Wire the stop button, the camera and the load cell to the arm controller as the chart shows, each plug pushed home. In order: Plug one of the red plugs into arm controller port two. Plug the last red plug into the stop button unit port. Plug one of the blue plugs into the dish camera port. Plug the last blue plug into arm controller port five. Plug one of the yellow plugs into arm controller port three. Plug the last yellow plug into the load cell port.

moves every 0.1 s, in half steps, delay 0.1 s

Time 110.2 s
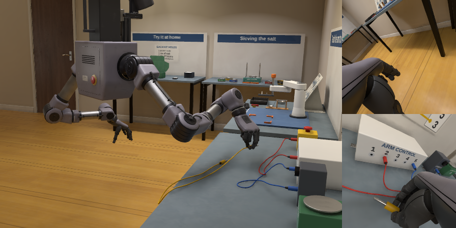C511 R588611630503600508554505416008t515534624i521558626m505556625r488542556l472540551e514582592 L431652792500600500421500439096t515512623i526395624m505394625r484394622l460398603e346599730

hold
hold
hold
hold
hold
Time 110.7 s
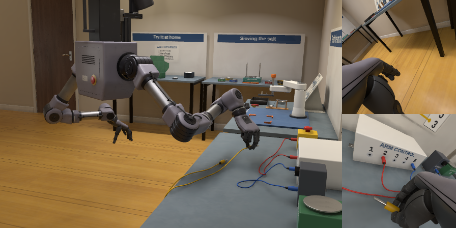C511 R588611629503600508554505416008t515534624i521558626m505556625r488542556l472540551e514582591 L432652791500600500421500439096t515512623i526395624m505394625r484394622l460398603e346599729

hold
R518496471503516502500
R536492440508532503500
R543486430511542502500
R539486435512546503500
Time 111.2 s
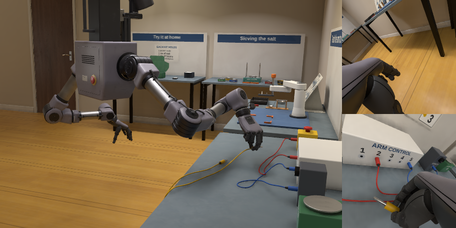C511 R593610620504599511540509409008t515534624i521558626m505555625r488542556l472540551e519570585 L432652791500600500421500439096t515512623i526395624m505394625r484394622l460398603e346599730

R537490443514548504500
R537492443514548504500
R540496445515546503500
R543502452513542501500
R525506476509524501500
